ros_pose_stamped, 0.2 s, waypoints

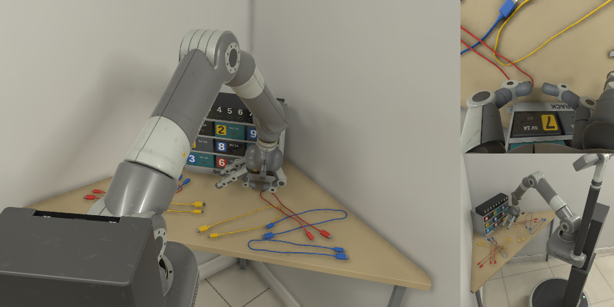R 647 -199 48, 4 10 -99, 4 99 10, 16, tips 0 -21 158, 30 124 157, 0 18 160, -30 125 157. Base. Camera -419 -239 955, 80 10 -59, 12 -99 -1
pose: {position: {x: 0.6474, y: -0.1988, z: 0.0475}, orientation: {x: 0.022, y: 0.998, z: 0.050, w: 0.021}}
gripper: {position: 0.0156}
thumb: {thumb_x: 0.0000, thumb_y: -0.0208, thumb_z: 0.1580}
index: {index_x: 0.0303, index_y: 0.1244, index_z: 0.1571}
middle: {middle_x: 0.0000, middle_y: 0.0181, middle_z: 0.1601}
ring: {ring_x: -0.0303, ring_y: 0.1250, ring_z: 0.1567}
base: {forward: 0.0000, left: 0.0000, turn_left: 0.000}

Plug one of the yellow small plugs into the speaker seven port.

pose: {position: {x: 0.6204, y: -0.1894, z: 0.0554}, orientation: {x: 0.173, y: 0.984, z: 0.042, w: 0.027}}
gripper: {position: 0.0159}
thumb: {thumb_x: 0.0000, thumb_y: -0.0204, thumb_z: 0.1580}
index: {index_x: 0.0303, index_y: 0.1247, index_z: 0.1568}
middle: {middle_x: 0.0000, middle_y: 0.0182, middle_z: 0.1604}
ring: {ring_x: -0.0303, ring_y: 0.1250, ring_z: 0.1573}
base: {forward: 0.0001, left: 0.0000, turn_left: 0.000}
